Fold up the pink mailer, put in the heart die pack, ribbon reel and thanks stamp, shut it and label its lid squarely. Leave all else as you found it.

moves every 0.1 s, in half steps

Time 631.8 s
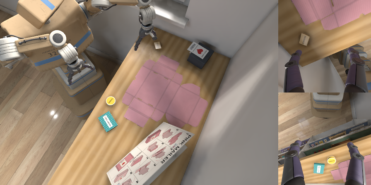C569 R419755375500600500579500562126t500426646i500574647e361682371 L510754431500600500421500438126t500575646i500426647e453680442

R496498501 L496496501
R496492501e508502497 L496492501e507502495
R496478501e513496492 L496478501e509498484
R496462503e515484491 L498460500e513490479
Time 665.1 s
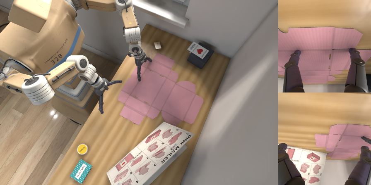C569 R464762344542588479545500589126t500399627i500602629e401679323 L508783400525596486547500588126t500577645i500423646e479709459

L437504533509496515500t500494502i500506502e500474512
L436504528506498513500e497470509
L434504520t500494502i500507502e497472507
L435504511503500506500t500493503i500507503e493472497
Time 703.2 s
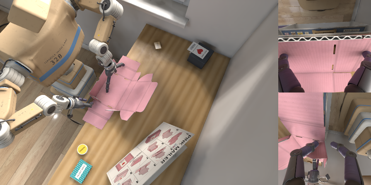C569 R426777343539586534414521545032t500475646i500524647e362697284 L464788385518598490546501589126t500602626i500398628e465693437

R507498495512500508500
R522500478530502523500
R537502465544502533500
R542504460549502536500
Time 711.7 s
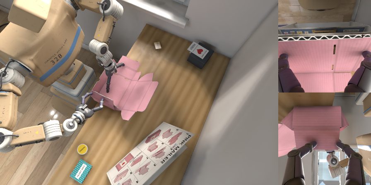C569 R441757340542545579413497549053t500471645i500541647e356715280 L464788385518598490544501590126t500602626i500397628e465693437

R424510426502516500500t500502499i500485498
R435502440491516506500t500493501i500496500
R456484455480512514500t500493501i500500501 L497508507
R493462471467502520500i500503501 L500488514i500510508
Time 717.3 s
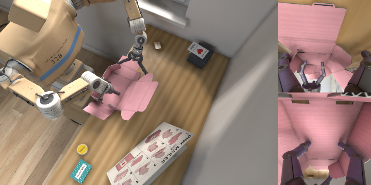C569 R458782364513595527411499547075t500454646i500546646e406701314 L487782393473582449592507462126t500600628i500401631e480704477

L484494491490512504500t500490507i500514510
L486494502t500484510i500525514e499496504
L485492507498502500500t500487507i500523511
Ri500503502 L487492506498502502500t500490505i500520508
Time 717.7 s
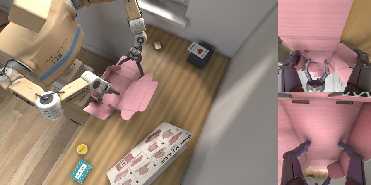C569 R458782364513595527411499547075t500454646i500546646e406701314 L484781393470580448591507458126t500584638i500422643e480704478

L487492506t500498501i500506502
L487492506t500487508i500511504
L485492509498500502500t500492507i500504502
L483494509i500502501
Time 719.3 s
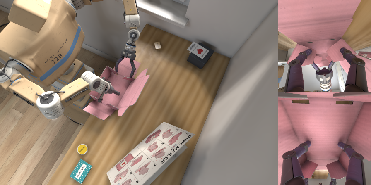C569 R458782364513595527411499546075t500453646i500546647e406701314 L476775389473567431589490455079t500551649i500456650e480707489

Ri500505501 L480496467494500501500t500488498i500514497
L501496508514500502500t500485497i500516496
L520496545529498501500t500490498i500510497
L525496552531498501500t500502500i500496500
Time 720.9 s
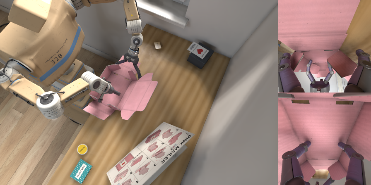C569 R459782364513595527411499546076t500453646i500546646e406701314 L480782390472579446589501455126t500594633i500398629e481705478

Lt500507494i500499499
Rt500496501 Li500504502
Li500503502
Rt500497501 L497498494500504500500t500501499i500499500
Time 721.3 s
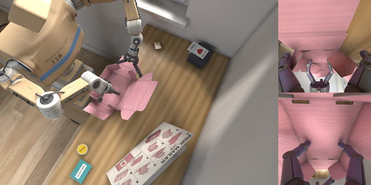C569 R458782364513595527411499547076t500453646i500546647e406701314 L480782390472579446589501455126t500598629i500402631e481705478

L491498485500518500500i500498499
Rt500497500 L480498481498528500500t500502499i500499499e496492456
L467494487494526499500
Ri500506501 L462490501487518498500
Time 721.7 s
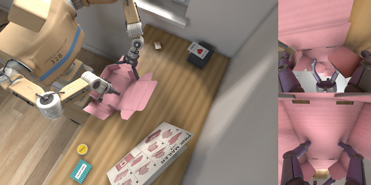C569 R459782364513595527412499547076t500454646i500546647e406700314 L476782388464578449581499441126t500601627i500401631e480704473

L459488511476510502500
L461488509471504507500t500499500i500502501
L469492499478494512500t500496503i500506504
Rt500497500 L480494489488484512500t500493505i500510507
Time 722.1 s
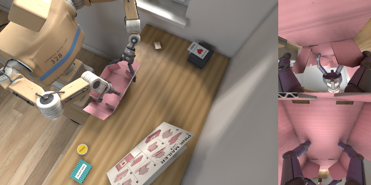C569 R459782364513595527412499547076t500453646i500546646e406701314 L471780389461568437581493442126t500601626i500403632e481709483

L489492486496478511500t500489508i500517510
L496490487501480508500
L503490493505486507500t500492505i500512506
L510488498507492505500t500494504i500512506
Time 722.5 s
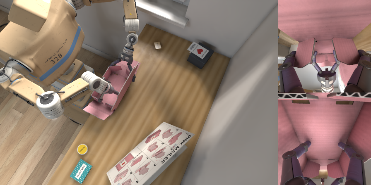C569 R459782364513595527412499547076t500453646i500546646e406701314 L471778387466565432589499454126t500591633i500417641e481711486

L508488501t500495503i500511505
L505490503t500493504i500514505
Rt500497500 L503490504t500486508i500520506
L505490503i500520506
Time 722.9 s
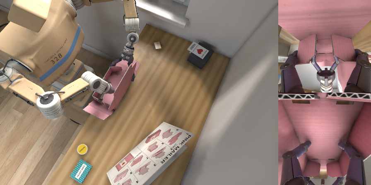C569 R459782364513595527412499547076t500454646i500547646e406701314 L471777387466566433589500454126t500585637i500422643e481710486

Lt500485508i500523507
Lt500487507i500522508
Rt500497501i500505501 Lt500485507i500528508
R492520501t500497501 Li500530508
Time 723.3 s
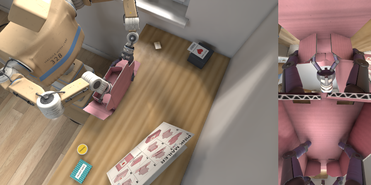C569 R459782363513595527412499547076t500454646i500547647e406701315 L471777388467566433589499455126t500581641i500424644e481710487

hold
Rt500502500i500496500
R492512501498498498500t500506500i500489499 Lt500487505i500528507
R494502501498496498500t500510499i500482498 L502496500t500489505i500526507
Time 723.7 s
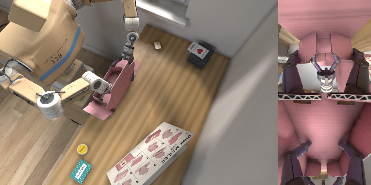C569 R459782363512596527412498547071t500456646i500543647e406701315 L472777388467566432589499455126t500581642i500424645e481710487

R496482499497496496500t500517498i500473496 Lt500490504i500525507
R495458497t500520497i500477495 L500500500t500491504i500523507
R495432495t500498501i500507501 Lt500491504i500521506
R493420493t500494502i500512503e483446505 Lt500491504i500519505
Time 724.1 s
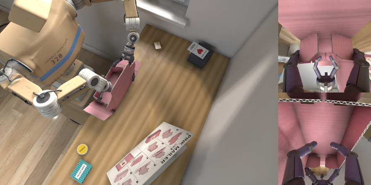C569 R459773363514596526411500545043t500468645i500528645e405696314 L472777388466566433589499455126t500583641i500426646e481710487

R494418491e483448509 Lt500491504i500518505
R498416488t500500501i500503501 Li500517505
R514420475504498499500 Lt500491504i500516505
R530426460510498496500
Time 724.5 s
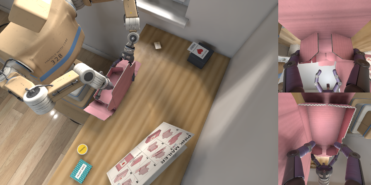C569 R461757359514595528410500545052t500466646i500534647e401686316 L472777388466566433589499455126t500584640i500427646e481710487

R538444449511500494500
R533466447509500494500 Li500517505
R492480457511500494500t500499499 L496500501t500490505i500518505
R436484471513500494500t500498499 Li500519505
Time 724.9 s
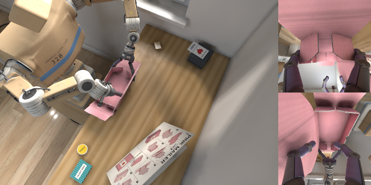C569 R463750350518592535411500545051t500466646i500534647e398684313 L472777388466566433589500455126t500585640i500427646e481710487

R402486464515502491500 Lt500488505
R400492451519504491500 Li500519505
R406502437525508490500 Lt500488505
R413510430528514487500e365562414 Lt500488506i500520505
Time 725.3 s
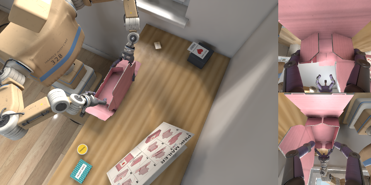C569 R445749339527584547413501549053t500465646i500534647e376691291 L472777388466566433589500455126t500585640i500428646e481710487

R414512428532518484500e354570432
R414514428534518484500e349576451
R418522437531518482500e353574475 Lt500489505i500519505
R420532449529520483500t500499501i500501500
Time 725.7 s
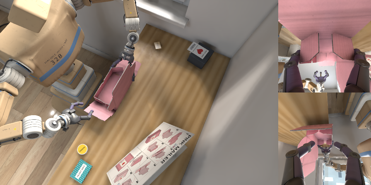C569 R430752326542570558419499559053t500465646i500534647e345706280 L472777388467566433589500455126t500585640i500428646e481710487

R421544467527520481500 Li500517505
R424558485525520481500
R442560504523516482500i500501500
R463558519525512479500 Li500518505
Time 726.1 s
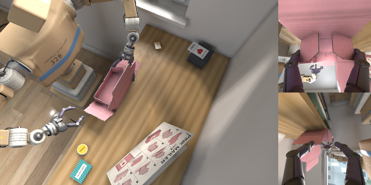C569 R415764323560549563428497570055t500464646i500535647e318718285 L472777388467566433589500455126t500585640i500428647e481710487

R489548532526508477500
R509538539526504475500 Lt500488505i500519505
R511524529517502481500
Li500520505
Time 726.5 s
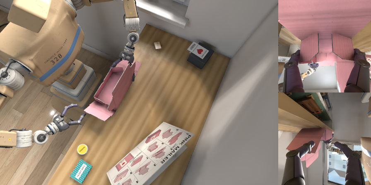C569 R416771328567530568430497571055t500464647i500535647e317720285 L472777387466566433589500455126t500584640i500428646e481710487

R501498504 Li500521505
hold
Lt500488506
hold
R503500504492494491500t500499500i500502500
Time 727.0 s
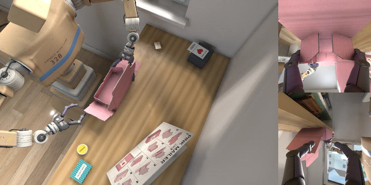C569 R416771328567530568430497571055t500464647i500535647e317720285 L472777388467566433589500455126t500585640i500428647e481710487

R513506502474484470500 Lt500489505i500519505
R522512500457474451500t500498500i500502500 Li500518505
R529510501450470444500
R535502500445468443500i500501500
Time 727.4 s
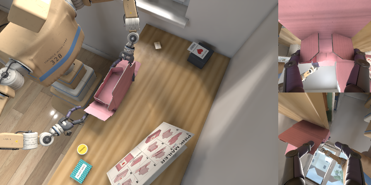C569 R421773328564528571425541552059t500462646i500537647e324721283 L472777387467566433589500455126t500585640i500428646e481710487

R543490501444468447500
R553480501442470449500e558484484
R559474502441472454500e563478487
R567472500436472458500t500499499
